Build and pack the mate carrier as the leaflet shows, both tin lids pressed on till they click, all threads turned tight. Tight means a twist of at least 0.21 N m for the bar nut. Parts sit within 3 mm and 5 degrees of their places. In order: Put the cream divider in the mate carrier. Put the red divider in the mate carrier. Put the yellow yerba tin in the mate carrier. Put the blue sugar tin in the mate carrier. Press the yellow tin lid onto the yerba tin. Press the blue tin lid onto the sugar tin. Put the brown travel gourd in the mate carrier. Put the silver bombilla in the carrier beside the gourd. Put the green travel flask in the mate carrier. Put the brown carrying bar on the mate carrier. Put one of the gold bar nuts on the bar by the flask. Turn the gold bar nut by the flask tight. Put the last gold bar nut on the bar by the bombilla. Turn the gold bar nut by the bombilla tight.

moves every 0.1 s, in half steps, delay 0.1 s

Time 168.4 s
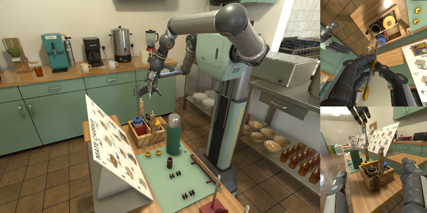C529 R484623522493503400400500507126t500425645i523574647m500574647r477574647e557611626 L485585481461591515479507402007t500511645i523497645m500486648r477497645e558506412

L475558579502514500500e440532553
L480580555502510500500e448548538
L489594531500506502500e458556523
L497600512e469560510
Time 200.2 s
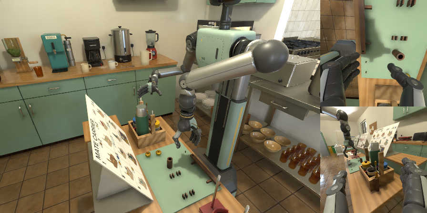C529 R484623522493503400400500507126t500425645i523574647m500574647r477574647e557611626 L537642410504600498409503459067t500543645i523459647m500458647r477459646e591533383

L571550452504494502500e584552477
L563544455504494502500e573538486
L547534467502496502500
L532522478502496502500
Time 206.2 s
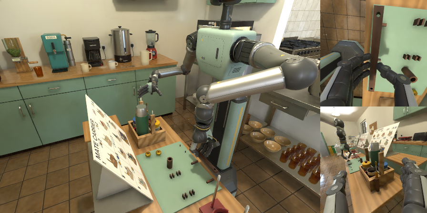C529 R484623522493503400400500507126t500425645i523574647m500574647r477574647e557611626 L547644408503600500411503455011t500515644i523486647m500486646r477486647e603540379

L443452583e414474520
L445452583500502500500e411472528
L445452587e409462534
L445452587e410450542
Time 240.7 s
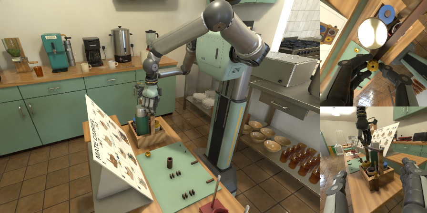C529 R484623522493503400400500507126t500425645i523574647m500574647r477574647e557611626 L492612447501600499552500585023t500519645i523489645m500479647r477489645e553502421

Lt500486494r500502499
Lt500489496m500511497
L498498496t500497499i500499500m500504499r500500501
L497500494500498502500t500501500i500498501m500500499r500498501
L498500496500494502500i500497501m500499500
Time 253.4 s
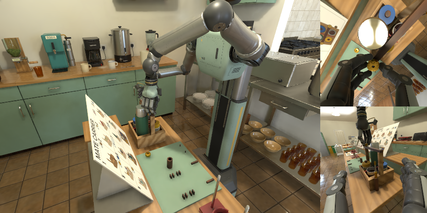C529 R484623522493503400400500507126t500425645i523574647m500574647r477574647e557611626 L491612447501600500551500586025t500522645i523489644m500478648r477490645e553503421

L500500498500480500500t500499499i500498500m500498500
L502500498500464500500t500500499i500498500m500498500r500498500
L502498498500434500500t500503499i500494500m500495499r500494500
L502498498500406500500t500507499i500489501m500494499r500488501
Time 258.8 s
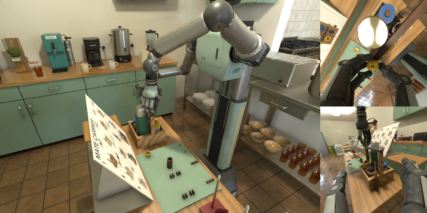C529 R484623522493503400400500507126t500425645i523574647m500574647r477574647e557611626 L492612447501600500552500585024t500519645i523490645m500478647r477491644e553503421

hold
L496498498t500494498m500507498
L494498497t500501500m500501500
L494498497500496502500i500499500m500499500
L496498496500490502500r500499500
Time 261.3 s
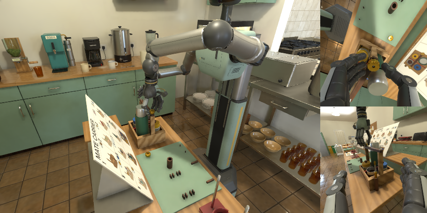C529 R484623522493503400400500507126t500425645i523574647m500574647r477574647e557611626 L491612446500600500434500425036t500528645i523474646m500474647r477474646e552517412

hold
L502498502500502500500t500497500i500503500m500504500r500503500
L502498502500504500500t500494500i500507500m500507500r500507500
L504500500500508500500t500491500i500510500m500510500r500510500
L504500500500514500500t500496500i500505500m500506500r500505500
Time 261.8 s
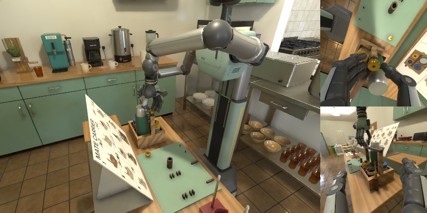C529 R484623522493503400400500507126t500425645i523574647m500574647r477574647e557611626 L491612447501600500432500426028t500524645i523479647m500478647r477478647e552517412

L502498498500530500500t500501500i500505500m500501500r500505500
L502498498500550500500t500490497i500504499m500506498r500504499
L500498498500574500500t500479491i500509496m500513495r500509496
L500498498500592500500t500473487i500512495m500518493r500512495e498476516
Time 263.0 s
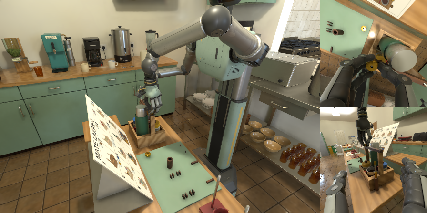C529 R484623522493503400400500507126t500425645i523574647m500574647r477574647e557611626 L491613447502600500444501583022t500517644i523494643m500477648r477494643e552505420

L502498498500604502500t500490496m500517495e500502498
L502498498502604502500t500491497m500518495r500498501
L502498498502604502500i500498501m500517495r500498501
L502498498502596502500
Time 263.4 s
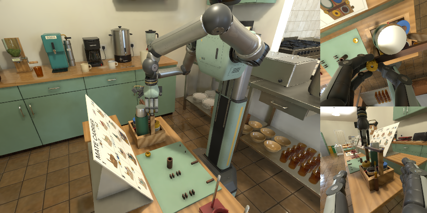C529 R484623522493503400400500507126t500425645i523574647m500574647r477574647e557611626 L491613447501600500518500598023t500518644i523491644m500478648r477491644e553503420

L500498500500562500500t500491496m500515495
L500498500500522500500r500499500
Li500499500
Lt500491497
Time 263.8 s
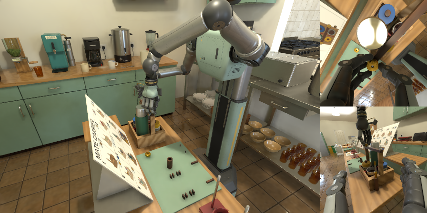C529 R484623522493503400400500507126t500425645i523574647m500574647r477574647e557611626 L492613447501600499553500585023t500519645i523490645m500478647r477490644e553502422

Lt500489496i500500499
Lt500488495i500501499m500516495r500501499
Lt500491497i500501500m500512497r500501500
L498498500t500497499i500500501m500504499
L496498496t500501500i500499501m500499500r500499501
L496498496500496502500i500498500r500498500
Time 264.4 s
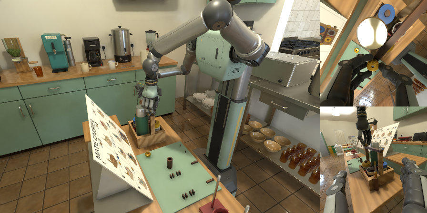C529 R484623522493503400400500507126t500425645i523574647m500574647r477574647e557611626 L491612447501600499553500585025t500521645i523490645m500478648r477490645e552502422

L498500498500492502500t500500499i500498500m500499500r500498500
L502500498500480500500t500500499i500498500m500498500r500498500
L504498498500462500500t500502500i500496500m500496500r500496500
L504498498500434500500t500506500i500490501m500494500r500490501
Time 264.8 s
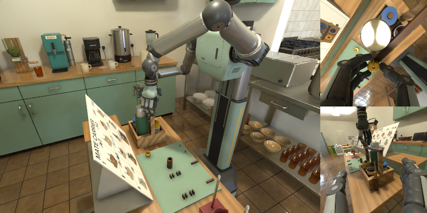C529 R484623522493503400400500507126t500425645i523574647m500574647r477574647e557611626 L491613446501600499539500592029t500523645i523487645m500476648r477487645e552503421

L504500500500410500500t500507500i500488501m500496499r500488501
L504500500500400500500t500506500i500490501m500499499r500490501
L502498500500398500500t500502500i500494501m500501499r500494501
L502498502500396500500
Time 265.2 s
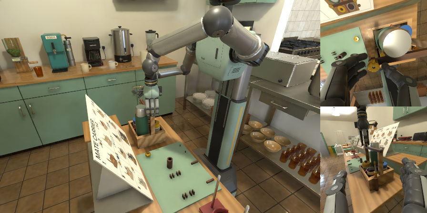C529 R484623522493503400400500507126t500425645i523574647m500574647r477574647e557611626 L491613446501600500469500595038t500529645i523476646m500473647r477476646e552508417

L504498502498394500500t500499500m500501500
L504498500498394500500e497520490
L504500500500396500500
L504500500500398500500
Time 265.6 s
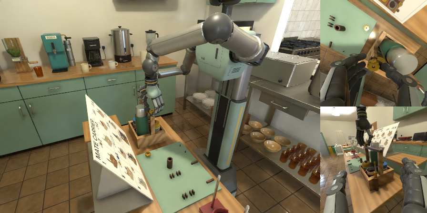C529 R484623522493503400400500507126t500425645i523574647m500574647r477574647e557611626 L491612447501600500411501546037t500528645i523475646m500474647r477475646e552513414

L504500500500394500500
L502498500498396500500e496510500
L502498500498396500500e497498506
L502498502500396500500e497496506
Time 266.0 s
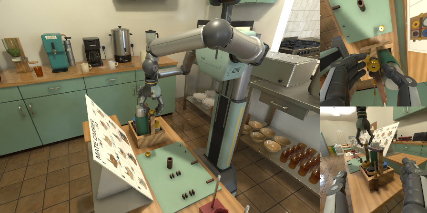C529 R484623522493503400400500507126t500425645i523574647m500574647r477574647e557611626 L491613447501600499405500470037t500528645i523475646m500474647r477475646e552516413

L504498502500396500500e498498502
L502498500500396500500e496504502
L502500500500396500500e496500504
L502500498500396500500
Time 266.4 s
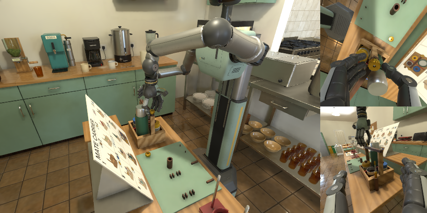C529 R484623522493503400400500507126t500425645i523574647m500574647r477574647e557611626 L491613447501600500453500412037t500528645i523475646m500474647r477475646e552516413

L502498500500402500500e498496504
L504498498500438500500
L504496500500478500500
hold
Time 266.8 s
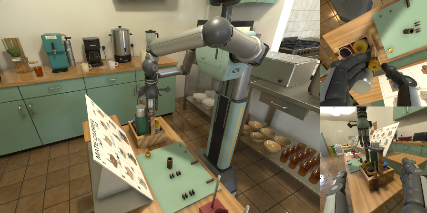C529 R484623522493503400400500507126t500425645i523574647m500574647r477574647e557611626 L491612447501600500498500400037t500528645i523475646m500474647r477475646e552515413

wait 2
Lt500497500i500503500m500503500r500503500
L504500498498502502500t500493500i500506500m500507500r500506500
L504498498498506502500t500490500i500509500m500510500r500509500
L502498498500514500500t500497500i500501500m500501500r500501500
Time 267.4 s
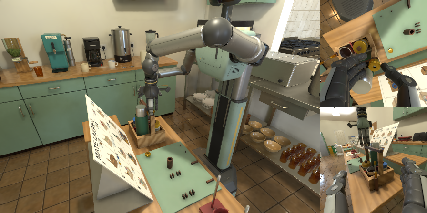C529 R484623522493503400400500507126t500425645i523574647m500574647r477574647e557611626 L491613447500600499497499400029t500525645i523478646m500478647r477478646e552515413

L502498500500530500500t500489496i500503499m500504498r500503499
L502498498500550500500t500479490i500508496m500511495r500508496
L502498498500576500500t500473486i500512495m500515494r500512495e499480512
L502498500500596500500t500476489
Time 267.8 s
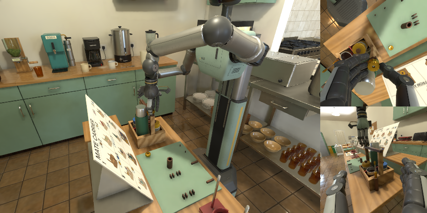C529 R484623522493503400400500507126t500425645i523574647m500574647r477574647e557611626 L491613446501600499469499405023t500519643i523485644m500478646r477485644e552513414

L502496502500606500500t500477489i500508498m500520493r500507498
L502496504500608500500t500478490m500523493r500505500
L504496504500608500500e498472522
L504496504500610500500i500502500m500524492
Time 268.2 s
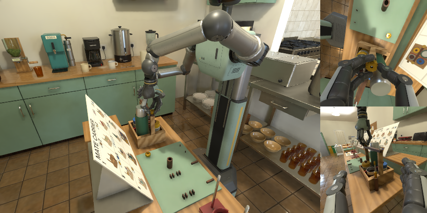C529 R484623522493503400400500507126t500425645i523574647m500574647r477574647e557611626 L490613446501600500412500453022t500516643i523494641m500476646r477494642e552508418

L504496504500610500500t500479491e497490510
L506496501500608502500t500481492i500500501m500524493e500504498
L506498499500606502500t500483493r500499501e500500500
L506498499500602500500t500485494i500498501m500521494r500498501e498496504
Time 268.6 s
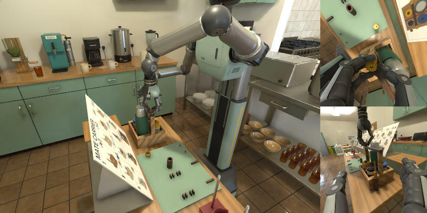C529 R484623522493503400400500507126t500425645i523574647m500574647r477574647e557611626 L490613447501600500405501532022t500516643i523495642m500476647r477495642e552506419

L506498497500562500500t500487494i500497501m500517495r500497501
L504498498500524502500t500489495i500496501r500497501
Lt500490496i500496501m500518495r500497501
Lt500491496i500497501r500497501
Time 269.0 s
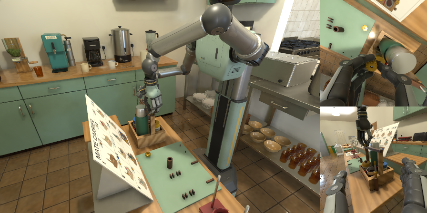C529 R484623522493503400400500507126t500425645i523574647m500574647r477574647e557611626 L490613447501600499424501565022t500516644i523492643m500476647r477492643e552505419

hold
Lt500489496i500500501m500518495r500500501
Lt500484494i500503500m500520494r500503500
L500498500500502500500t500476488i500508497m500524491r500507497
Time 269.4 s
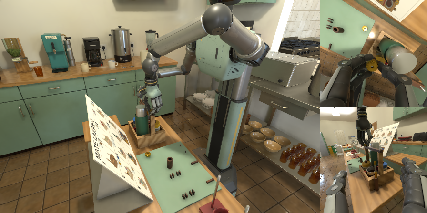C529 R484623522493503400400500507126t500425645i523574647m500574647r477574647e557611626 L491613447500600499424501565022t500517644i523491644m500477647r477491644e552505419

L498498502500504500500t500475488m500525491r500507497
L498498502500506500500t500475487i500506497m500527490r500506497
L500498500500508502500t500477488i500503499m500529489
L502498500500520502500t500478489m500531489
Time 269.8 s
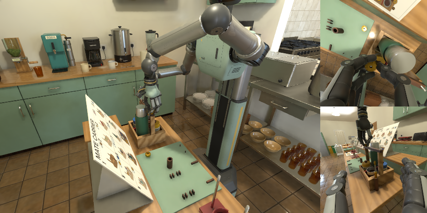C529 R484623522493503400400500507126t500425645i523574647m500574647r477574647e557611626 L490613448501600499426501568021t500514643i523498641m500475648r477498641e551505420

L504498500500532502500r500501500e500506496
L504498502500540500500e499514492
L504498502502540500500
L504498500502540502500
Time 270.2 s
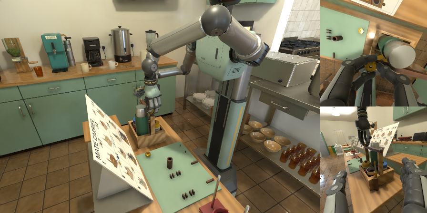C529 R484623522493503400400500507126t500425645i523574647m500574647r477574647e557611626 L490613448501600499446501584021t500514643i523499641m500475648r477499641e551506420

L504498500502536502500i500501500m500532488
L504498500500524500500
hold
hold
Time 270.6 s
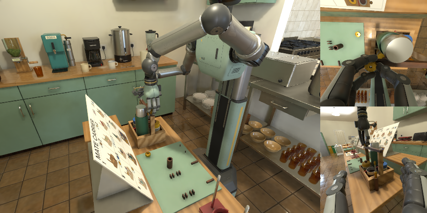C529 R484623522493503400400500507126t500425645i523574647m500574647r477574647e557611626 L490613448501600499462502592021t500513643i523500641m500475648r477499641e551505421

L504498502502516502500
L504498502502532502500e502502496
L504498502502538502500t500479490m500533487r500501500e499508492
L504498502500534500500
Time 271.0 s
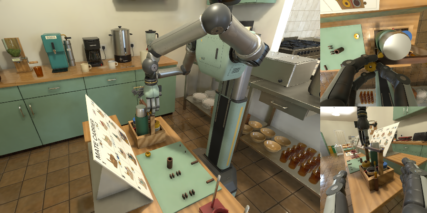C529 R484623522493503400400500507126t500425645i523574647m500574647r477574647e557611626 L491613448501600499479501598021t500513643i523500641m500474648r477499641e552505420

L504498502500522500500
hold
hold
Lt500481490r500499500
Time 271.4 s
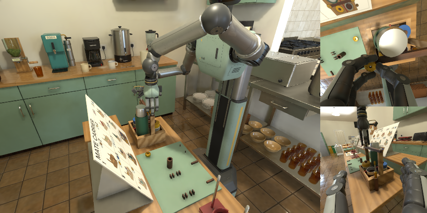C529 R484623522493503400400500507126t500425645i523574647m500574647r477574647e557611626 L491613448501600499487501599021t500513644i523500641m500474648r477500641e552505420

hold
Lt500482491
Lt500486494i500499501m500522493
Lt500495498i500499500m500509498
Lt500501500m500501500
Lm500501500
Lt500501500i500499500m500501500r500499500
Lt500501500i500498500m500500499r500498500
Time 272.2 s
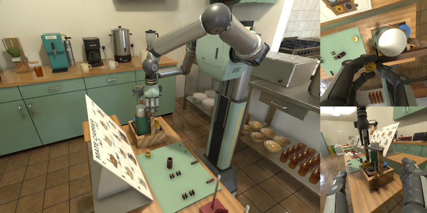C529 R484623522493503400400500507126t500425645i523574647m500574647r477574647e557611626 L491613448501600499488501599026t500515644i523499641m500471649r477499641e552505420

Lt500503500i500497501m500498500r500496501
Lt500508500i500488503m500496499r500488503
Lt500511500i500481504m500494498r500481504
Lt500510501i500482504m500497498r500482504
Li500487503m500500499r500487503
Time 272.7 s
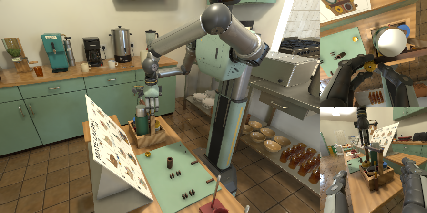C529 R484623522493503400400500507126t500425645i523574647m500574647r477574647e557611626 L491613449501600499488501599038t500523644i523485644m500467647r477485644e552505420

Li500493502m500503500r500493502
Li500496501m500504500r500496501
hold
Lt500501500m500503500
